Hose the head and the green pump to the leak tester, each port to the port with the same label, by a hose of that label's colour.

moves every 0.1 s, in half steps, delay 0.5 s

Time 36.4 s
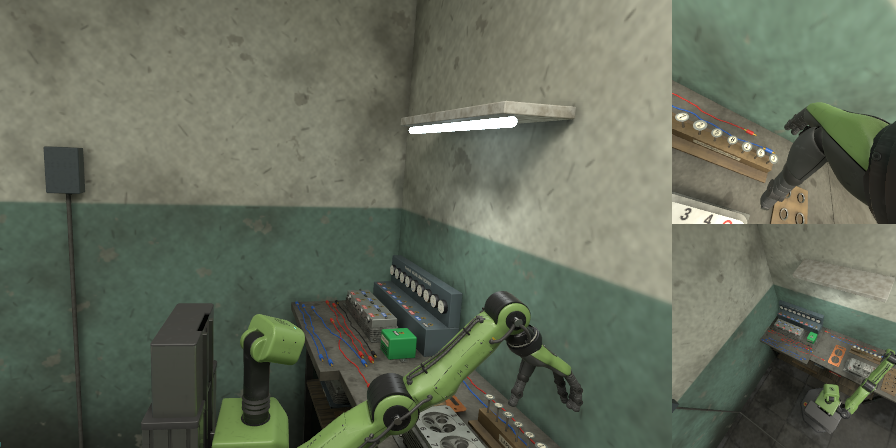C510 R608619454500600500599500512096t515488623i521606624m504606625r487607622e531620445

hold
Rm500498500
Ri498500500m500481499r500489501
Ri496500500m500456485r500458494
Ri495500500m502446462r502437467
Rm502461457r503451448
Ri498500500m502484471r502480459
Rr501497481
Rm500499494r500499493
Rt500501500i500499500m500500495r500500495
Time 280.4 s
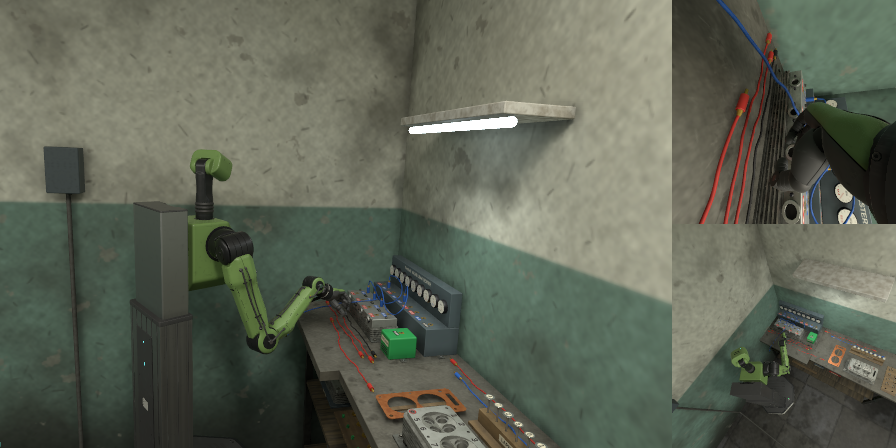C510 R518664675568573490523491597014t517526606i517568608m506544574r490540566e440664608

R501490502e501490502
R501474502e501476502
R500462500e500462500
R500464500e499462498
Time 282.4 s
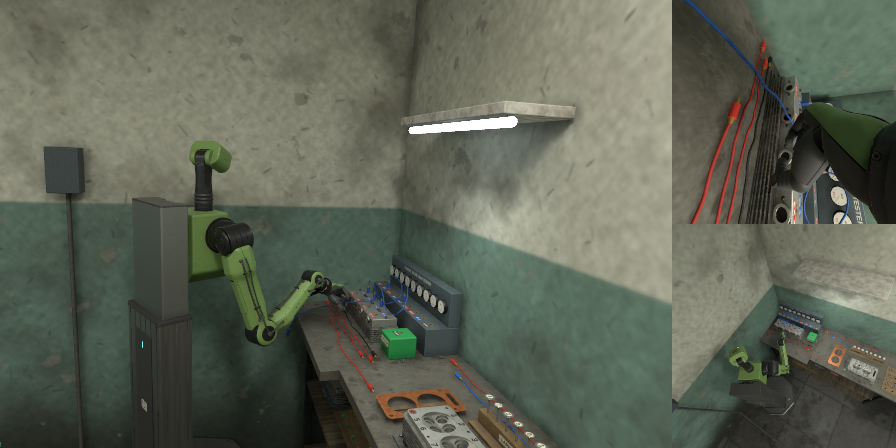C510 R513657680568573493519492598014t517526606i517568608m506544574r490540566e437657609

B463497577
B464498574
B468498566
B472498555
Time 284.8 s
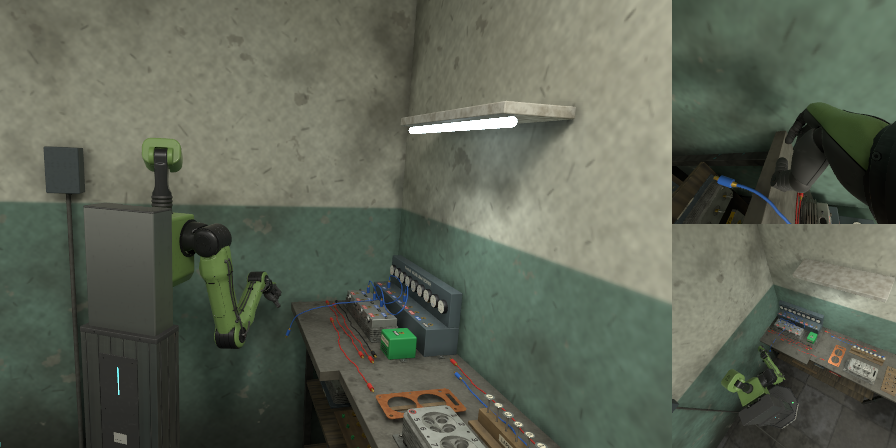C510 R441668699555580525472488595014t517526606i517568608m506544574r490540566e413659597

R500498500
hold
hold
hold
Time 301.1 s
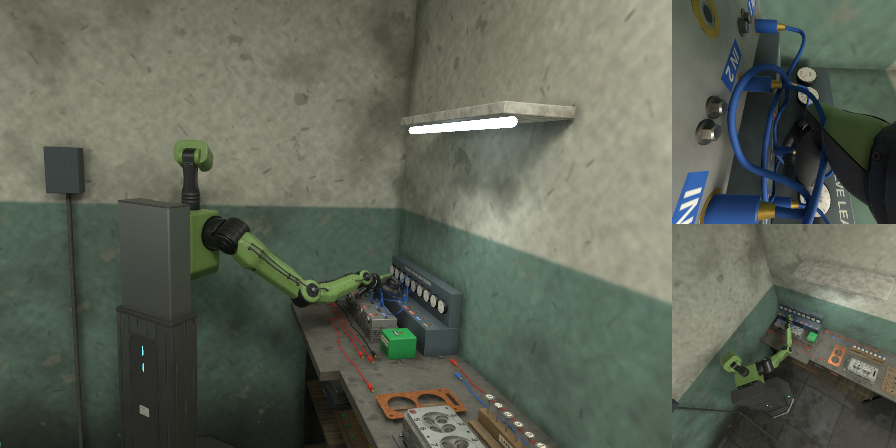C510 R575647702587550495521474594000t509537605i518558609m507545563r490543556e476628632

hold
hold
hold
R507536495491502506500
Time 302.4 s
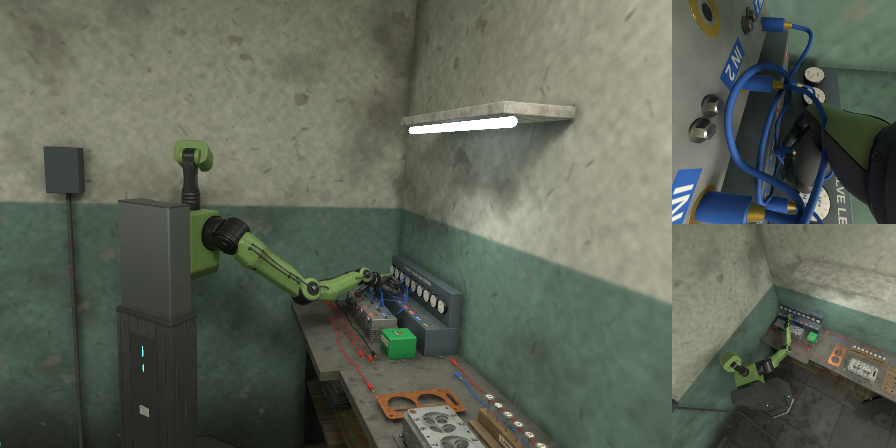C510 R575647702586550490522482596000t509537605i518558609m507545563r490543556e476628634

R504524499483504507500
R505514502471506507500
R504504505467506509500
R501496504471504507500
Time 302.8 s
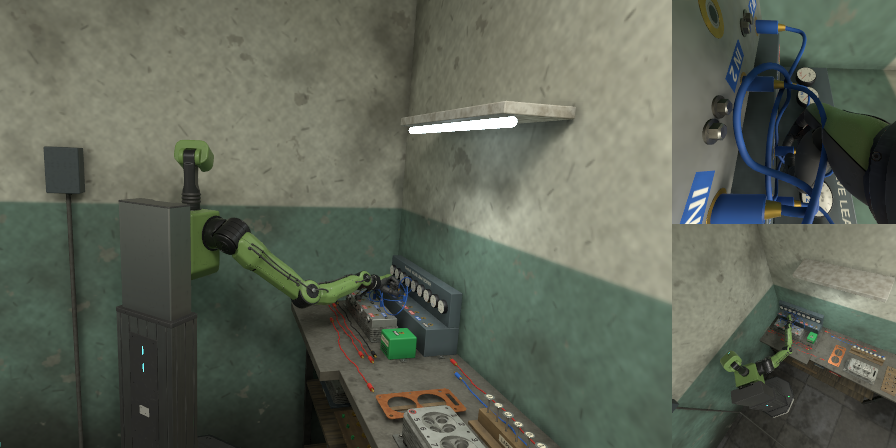C510 R575647702587550495520473594000t509538604i518558609m507545563r490543556e476629632

R501494504
R501492502492500501500
hold
hold
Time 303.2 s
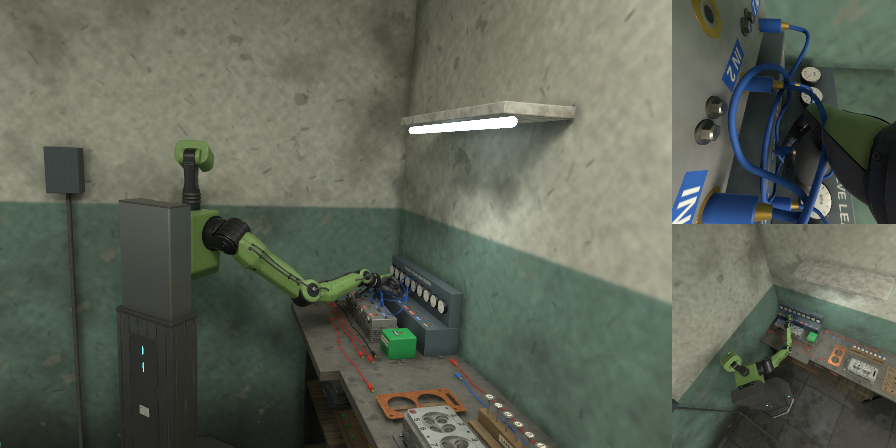C510 R575647702585551487523485596000t510537605i518558609m507545563r490543556e477627636

hold
Rt508524484i506473480m500500501
Rt506513493i503486490m500499505r500498504
Rt504496499i500503497m500501507r500497507
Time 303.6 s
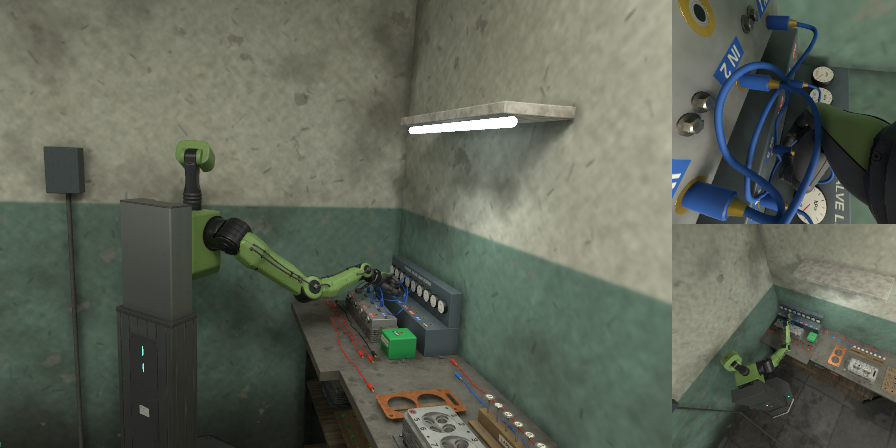C510 R575647702584551481525496597000t513537606i519558609m507545563r490543556e477626638

Rt503490502i499510499m500499509r500499505
Rt503490502i499512500r500499506
Rt502493501i499508501
Rt500498499i499502500
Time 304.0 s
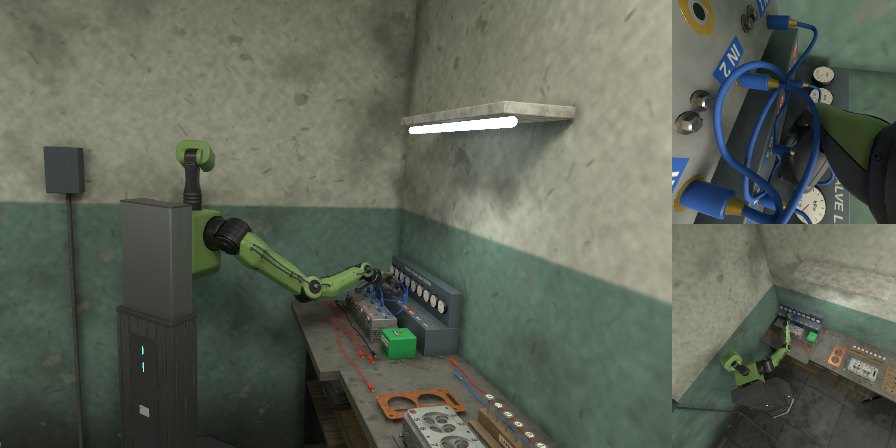C510 R575646702584551481525496597000t514536606i518557609m507544565r490543557e477626638

Rt500501499i500499500m500500501
Rr500500501
Rt500501500
R498498501
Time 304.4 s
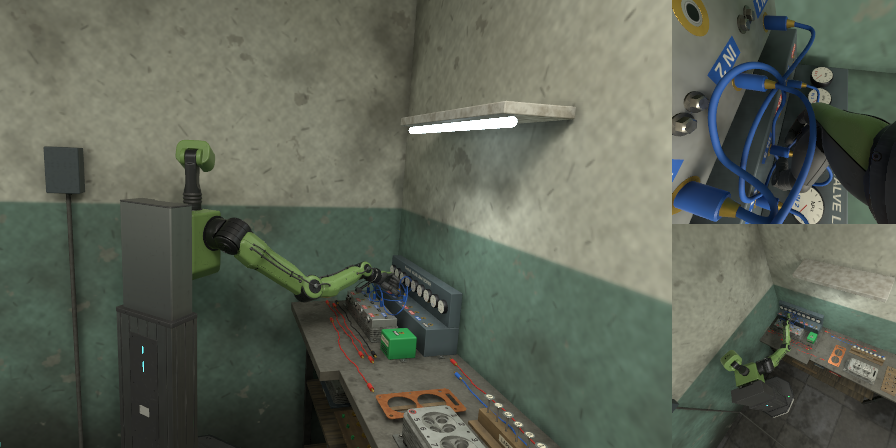C510 R575646703584551481525496597016t518525607i517569608m507543573r490540565e477625638

R493494503
R486490503
R480488504
R482490503
R488494503500500500500
hold
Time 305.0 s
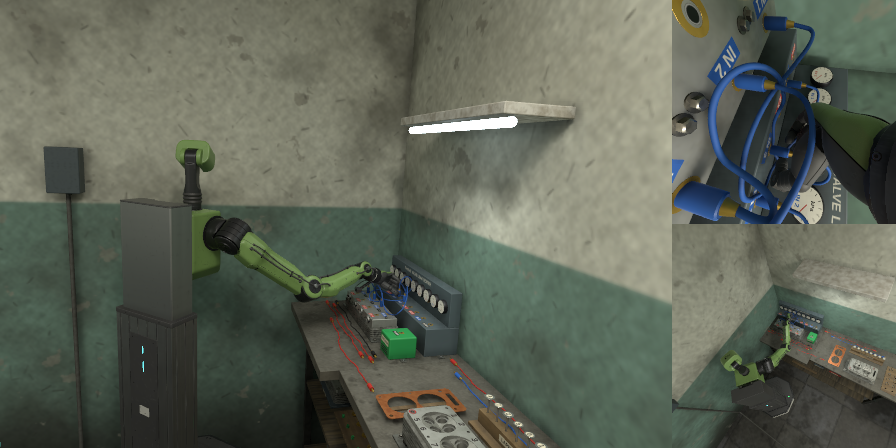C510 R574645703584551481525496597014t517526607i517568608m507543574r490540566e477626638

R499500503
hold
hold
hold
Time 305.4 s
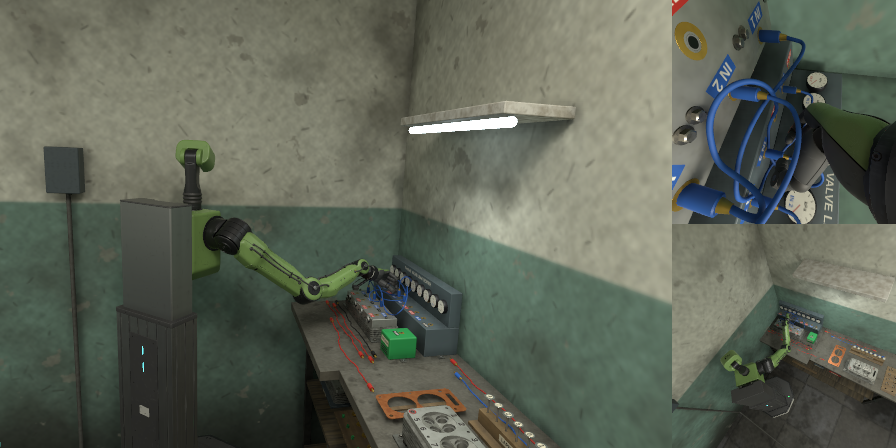C510 R571643703584552481524496597014t517526607i517568608m507543574r490540566e476627636

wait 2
R494496500500500500500
R486492503
R476482505
R468472506501500502500
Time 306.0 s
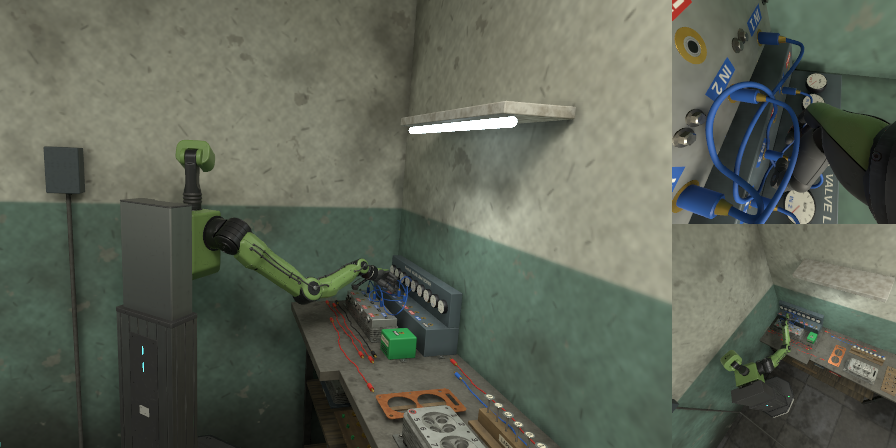C510 R571643703584552481524496597014t517526607i517568608m507543574r490540566e476627637

R463460510503500501500
R460452514505500502500
R446440521514502507500
R429432528522506513500
R410438529531508518500
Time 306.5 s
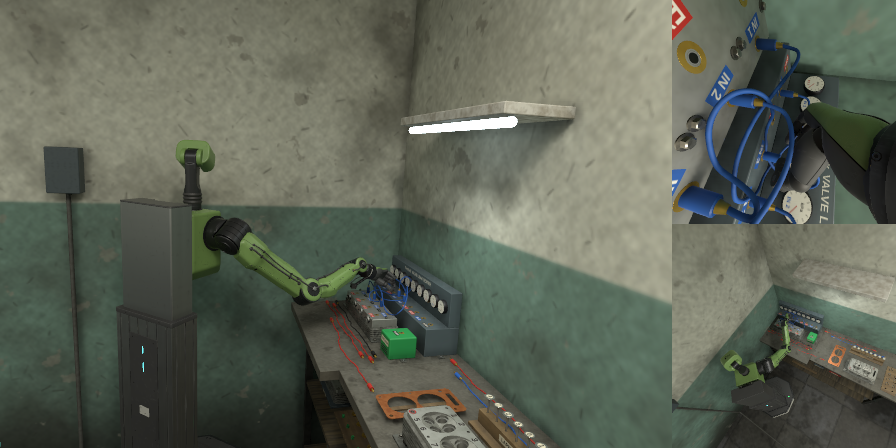C510 R568641704583552482524496597014t517526607i517568608m507543574r490540566e476628635

R402456524535510523500
R397492513533510528500
R399522501529510529500
R409554493526512533500
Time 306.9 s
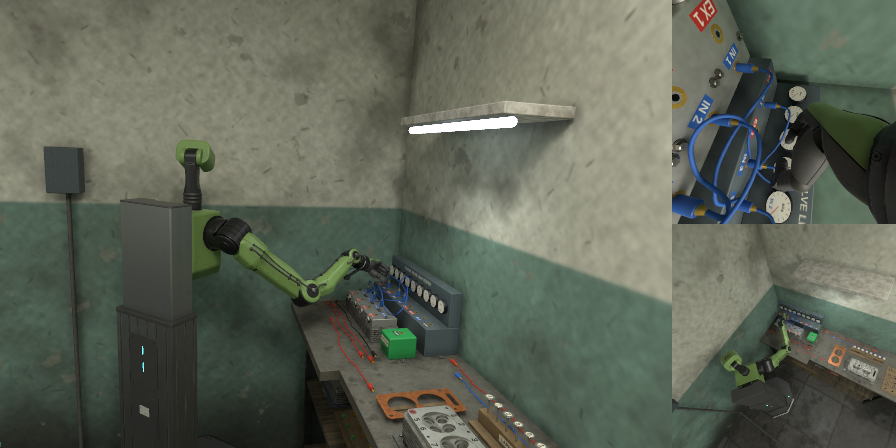C510 R558631708581556485525490596014t517526607i517568608m507543574r490540566e475629636

R421574490525516537500
R431586489526520539500
R438586490526522539500
R453572491521518532500
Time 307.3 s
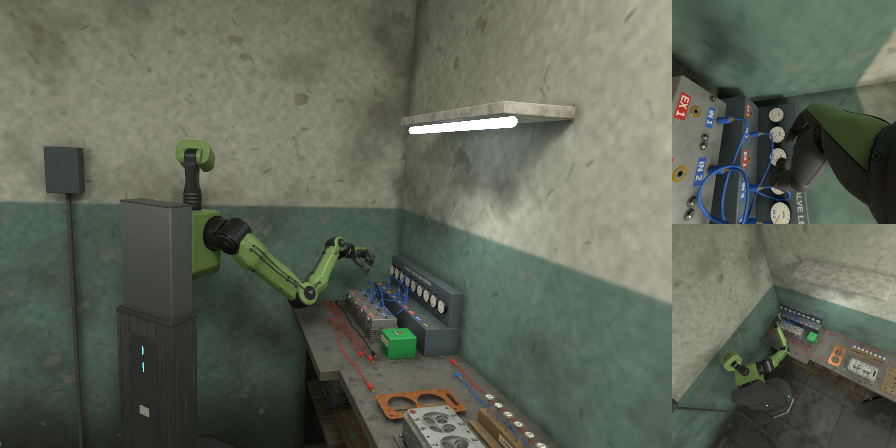C510 R537625712570571494534474590014t517526607i517568608m507543574r490540566e470635635

R468550495515514522500
R484524498507508512500
R494508500
hold
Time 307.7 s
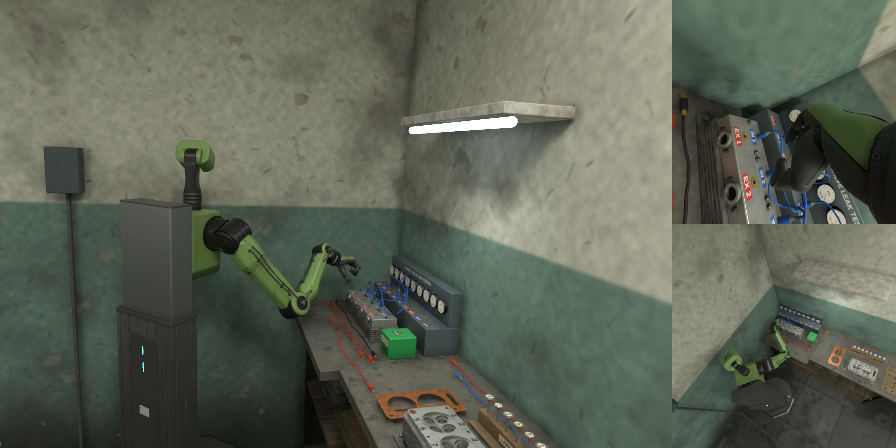C510 R521640710550587502552468579014t517526607i517568608m507543574r490540566e463642628

hold
R500500500 B500500499
B500500490
B500500474
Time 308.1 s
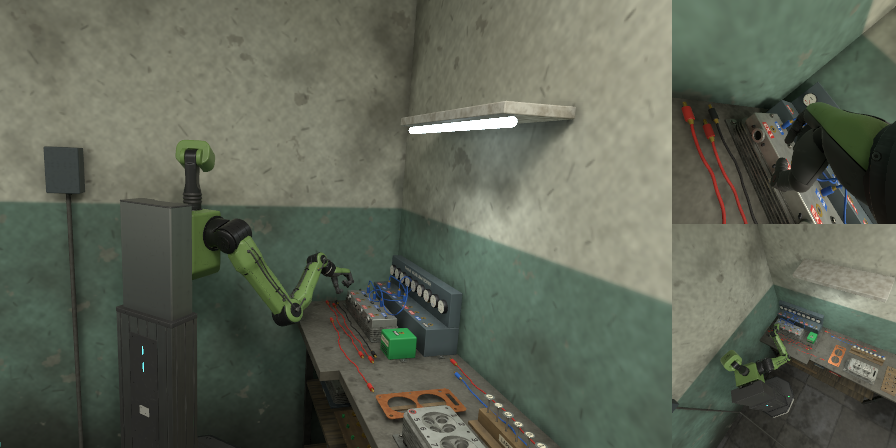C510 R515649709537592507563469572014t517526607i517568608m507543574r490540566e460645626

R501500497 B500500454
B500500441
R501500497 B500500434
B500500435
